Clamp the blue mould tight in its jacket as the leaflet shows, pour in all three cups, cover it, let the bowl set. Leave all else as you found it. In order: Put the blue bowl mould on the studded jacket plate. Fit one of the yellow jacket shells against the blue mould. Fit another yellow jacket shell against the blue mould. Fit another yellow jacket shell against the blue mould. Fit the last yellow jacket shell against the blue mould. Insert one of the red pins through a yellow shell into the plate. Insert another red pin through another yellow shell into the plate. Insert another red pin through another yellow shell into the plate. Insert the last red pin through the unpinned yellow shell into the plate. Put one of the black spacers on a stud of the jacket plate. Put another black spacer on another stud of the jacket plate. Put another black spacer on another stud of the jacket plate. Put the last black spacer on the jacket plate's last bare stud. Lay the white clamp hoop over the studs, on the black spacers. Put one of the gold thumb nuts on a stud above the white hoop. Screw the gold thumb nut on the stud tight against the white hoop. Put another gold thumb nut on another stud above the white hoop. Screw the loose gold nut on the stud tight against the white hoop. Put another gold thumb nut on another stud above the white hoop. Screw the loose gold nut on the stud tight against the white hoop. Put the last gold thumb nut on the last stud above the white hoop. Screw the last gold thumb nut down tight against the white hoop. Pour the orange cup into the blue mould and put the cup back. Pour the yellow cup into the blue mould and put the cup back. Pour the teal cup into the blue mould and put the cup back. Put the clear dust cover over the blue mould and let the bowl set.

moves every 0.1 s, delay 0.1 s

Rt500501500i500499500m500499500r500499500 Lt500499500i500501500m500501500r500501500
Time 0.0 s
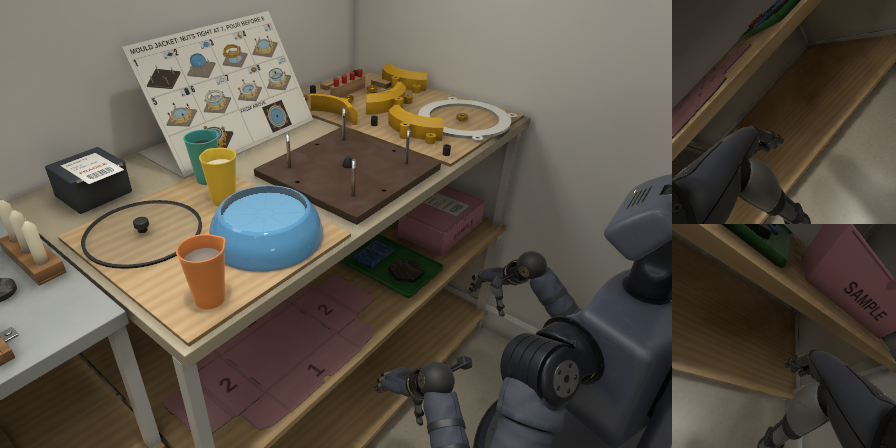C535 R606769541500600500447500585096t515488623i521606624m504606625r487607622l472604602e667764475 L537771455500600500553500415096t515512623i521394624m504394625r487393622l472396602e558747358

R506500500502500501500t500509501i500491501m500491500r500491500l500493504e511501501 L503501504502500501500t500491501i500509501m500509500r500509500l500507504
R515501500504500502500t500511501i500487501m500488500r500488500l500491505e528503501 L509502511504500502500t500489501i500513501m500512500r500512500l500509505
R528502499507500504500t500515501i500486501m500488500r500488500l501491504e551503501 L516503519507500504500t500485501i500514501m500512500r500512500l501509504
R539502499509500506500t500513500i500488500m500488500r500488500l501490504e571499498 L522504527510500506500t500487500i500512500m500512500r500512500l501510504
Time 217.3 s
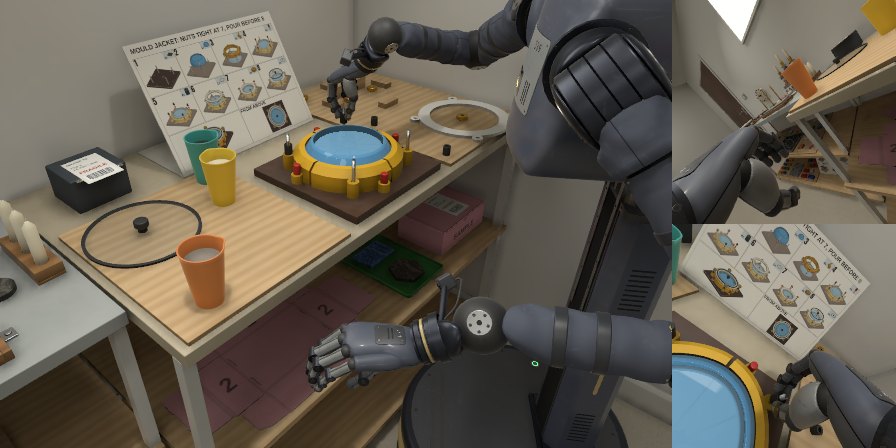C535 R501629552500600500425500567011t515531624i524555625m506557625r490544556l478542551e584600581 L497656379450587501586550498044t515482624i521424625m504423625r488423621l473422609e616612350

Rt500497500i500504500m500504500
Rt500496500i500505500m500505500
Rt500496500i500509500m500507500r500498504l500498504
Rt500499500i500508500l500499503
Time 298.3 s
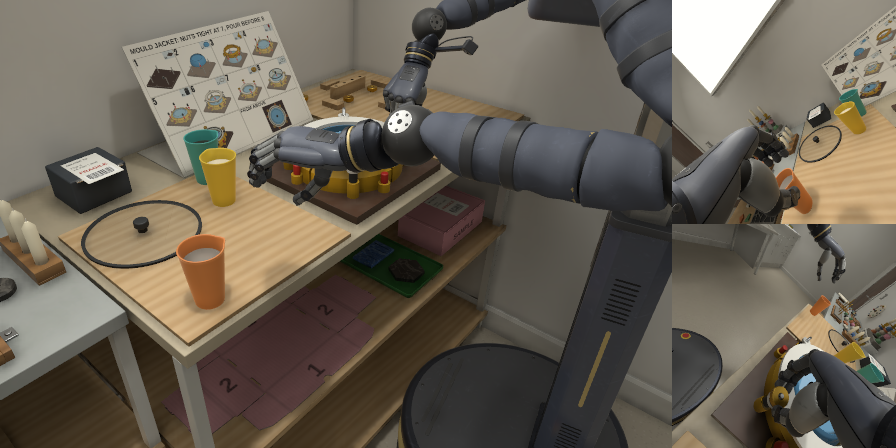C535 R537625521501600500443500418020t512526624i524561625m506562625r490542556l478542551e615554575 L478601420453587519580550468044t515482624i521424625m504423625r488423621l473422609e579558351

R501500501500526500500
R501500501500526500500
R500500501500526500500
R500500501501526500500t508528490i498487495m499482491
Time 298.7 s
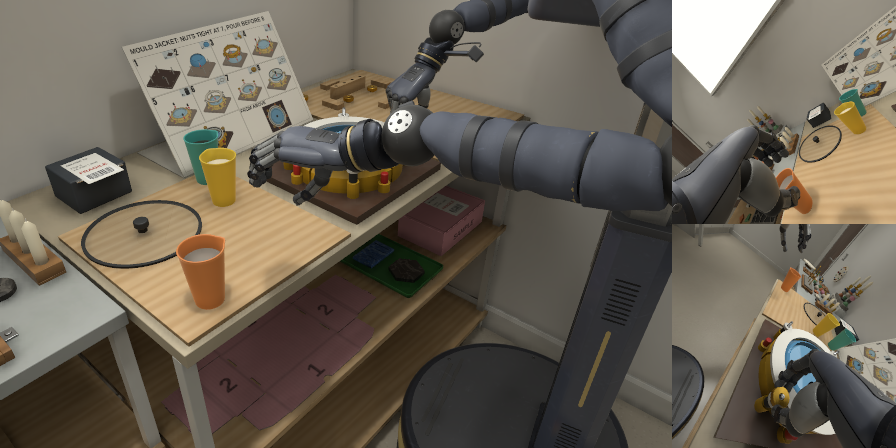C535 R537625520501600499417500445020t514527624i524560625m506563626r490543556l478542550e623557573 L478601420453587519580550468044t515482624i521424625m504423625r488423621l473422609e579558351

R500500502501525500500
R500500503501519500500
R500500503501513500500
R500500503501510500500t508528490i497490496m497480490
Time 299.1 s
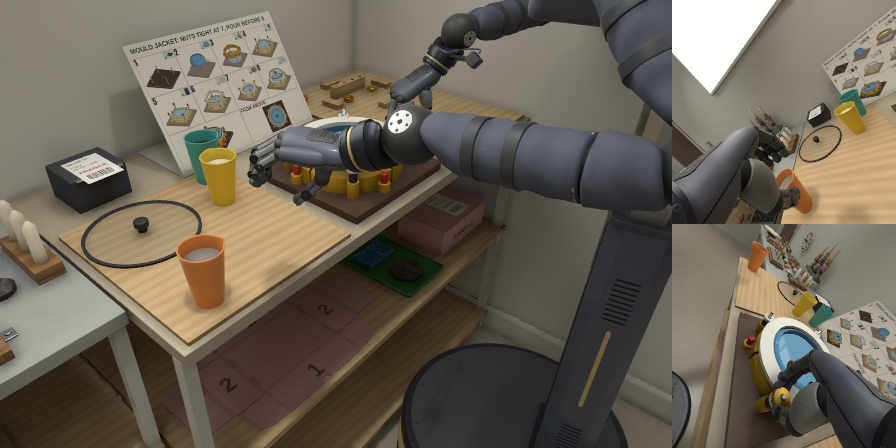C535 R537625520500600500404500472019t513527623i524559624m508564626r490543556l478542550e629563565 L478601420453587519580550468044t515482624i521424625m504423625r488423621l473422609e579558351

R500500503500509500500
R500500503500509500500
R501500503501510500500
R501500502501516500500
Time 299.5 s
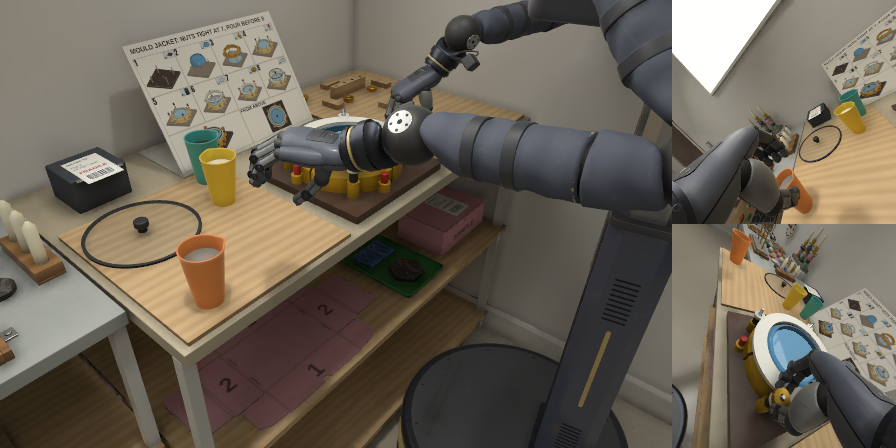C535 R537625520500600499401500483019t516527624i523560624m503562625r490543556l478542550e632566561 L478601420453587519580550468044t515482624i521424625m504423625r488423621l473422609e579558351

R501500502500523500500
R501500501500526500500
R501500501501526500500e504519468
R501500501501526499500t504527490i498489496
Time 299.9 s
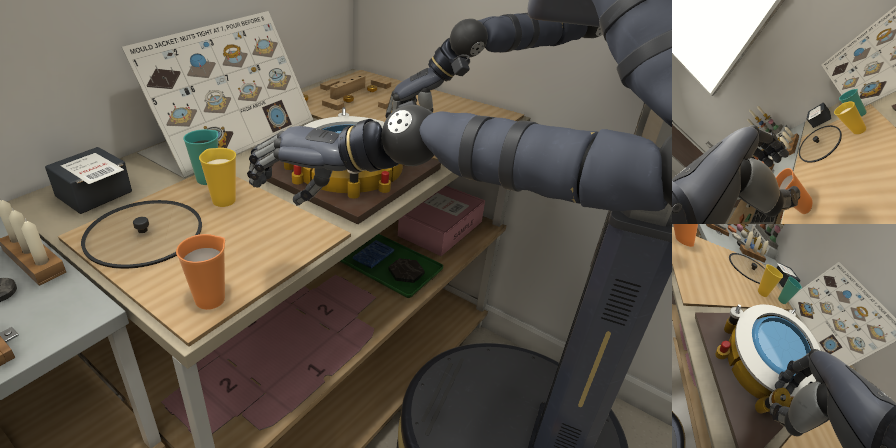C535 R537625521500600499401500517019t515527624i523559624m503563625r490543556l478542550e635573551 L478601420453587519580550468044t515482624i521424625m504423625r488423621l473422609e579558351

R501500501500526499500
R501500500500526500500
R501500500500526500500
R501500500500526500500
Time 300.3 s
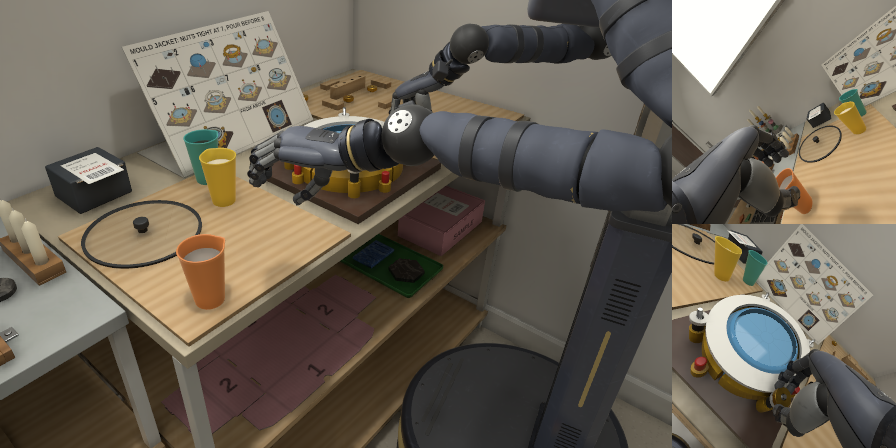C535 R537625521500600499415500552018t510528623i523559624m502563625r490543556l478542550e635580536 L478601420453587519580550468044t515482624i521424625m504423625r488423621l473422609e579558351

R501500501501525499500t511526490m503479490
R501499501501519499500e491507476
R501500500499492501500t514527491
hold
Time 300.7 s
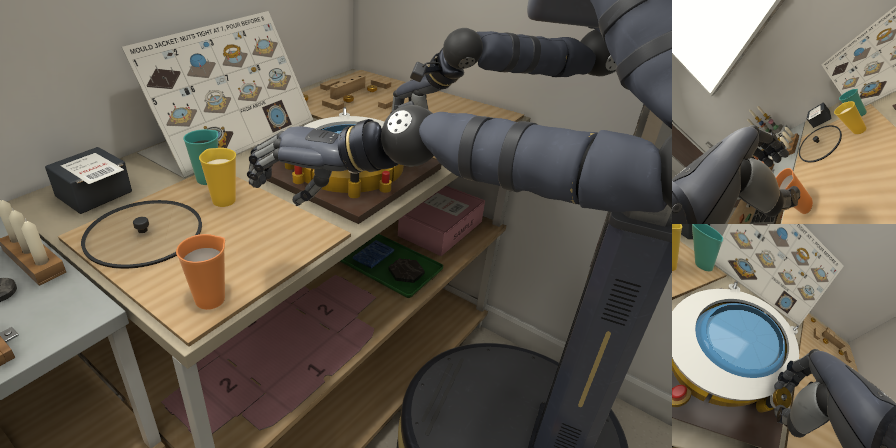C535 R536625521500600500432500573019t508528623i523558624m503564626r490543556l478542550e632584523 L478601420454587519580550468044t515482624i521424625m504423625r488423621l473422609e579558351

hold
hold
hold
R500500499501506499500
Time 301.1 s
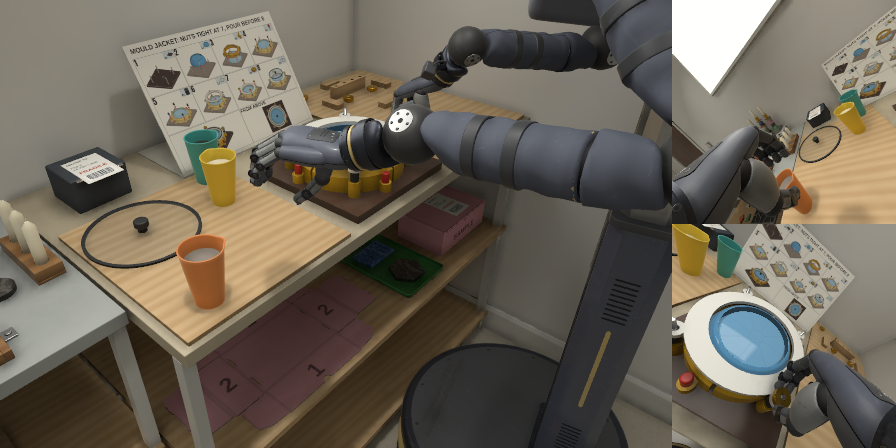C535 R537625521499600499424500565019t512527623i524559624m503563626r490543556l478542550e634583528 L478601420453587519580550468044t515482624i521424625m504423625r488423621l473422609e579558351

R500500499501512498500
R500500500500500500500
Rt513528490i497489496
hold
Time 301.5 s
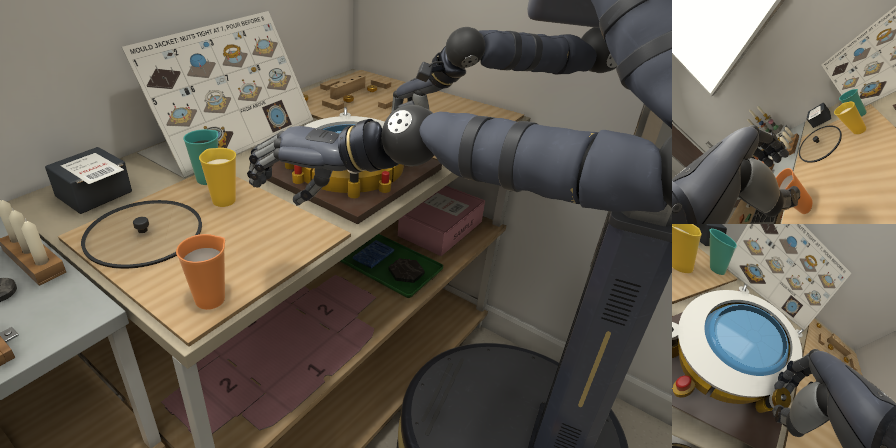C535 R537625521500600500426500567019t511527624i524559624m504563626r490543556l478542550e633583526 L478601420453587519580550468044t515482624i521424625m504423625r488423621l473422609e579558351

hold
hold
R500500501500502500500
R500500501500508500500
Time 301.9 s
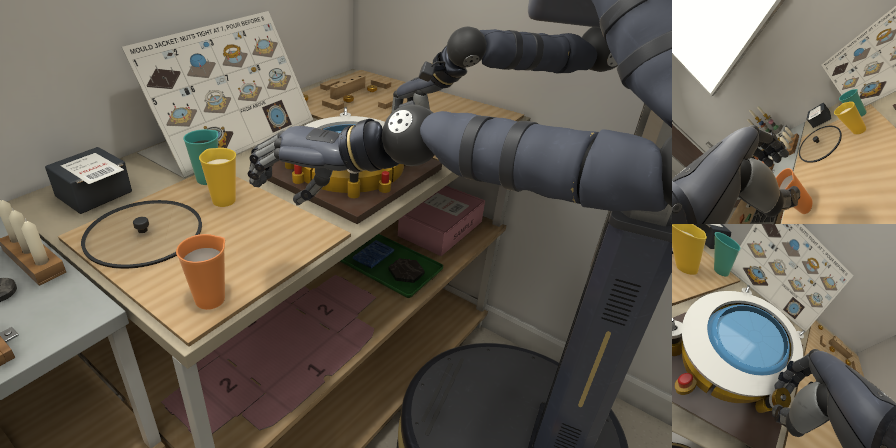C535 R537625521499600500425500567019t512527624i523559625m504563626r490543556l478542550e634583527 L478601420453587519580550468044t515482624i521424625m504423625r488423621l473422609e579558351

R500500501500514499500
R500500500500517499500t513529489
R501500500501516500500
R501500500500510500500
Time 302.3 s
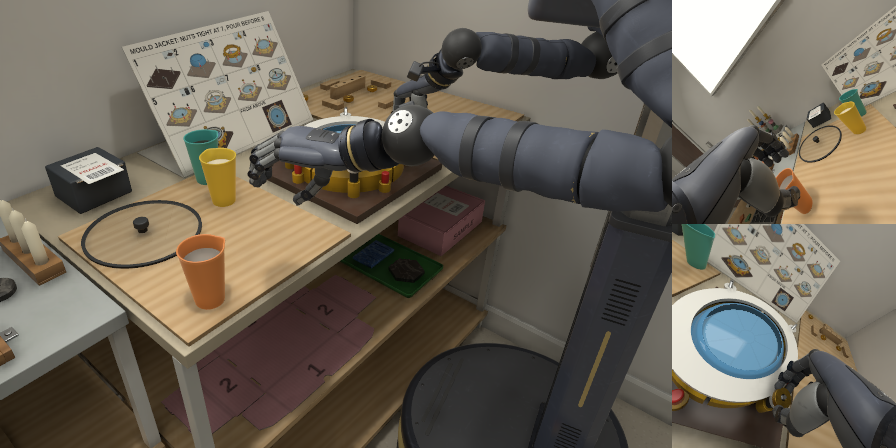C535 R536625521500600500439500579019t511527624i523559625m504563626r490543556l478542550e631585520 L478601420453587519580550468044t515482624i521424625m504423625r488423621l473422609e579558351

Rt506525491m501478489
Rt494521492i499488496m502480492
R504500499500501500500t492510497
Rt492510496i499489496
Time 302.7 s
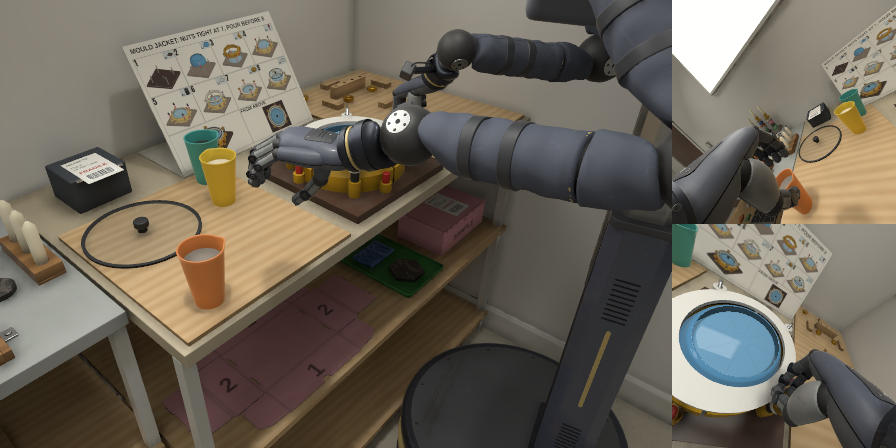C535 R536625521500600500444500583000t527546618i522554623m501558624r490543556l478542550e630585517 L477601421454587519580550468044t515482624i521424625m504423625r488423621l473422609e579558351

Rt491512495i498489496m499482492
Rt491514494i498488495m497481492
Ri498487495
R504500497m501484492
